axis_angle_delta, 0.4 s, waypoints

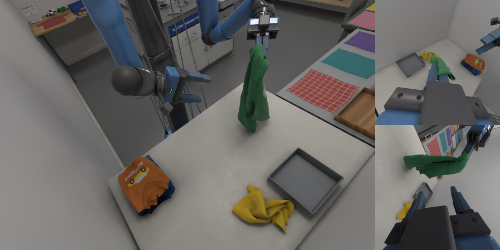R 435 -130 416, 29 82 -50, 17 47 87, 65. L 474 100 428, 57 -68 -47, -77 -64 0, 7. Base. Camera 790 -385 796, -56 28 -78, 61 78 -16

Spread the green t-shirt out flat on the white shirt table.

right position: -0.6 -1.7 -0.2; rotation: 0.01 0.02 -1.00 0.8
left position: 0.6 -0.7 3.0; rotation: -0.67 -0.74 0.00 1.5; gripper: 0.8
base: 0.0 0.0 0.0
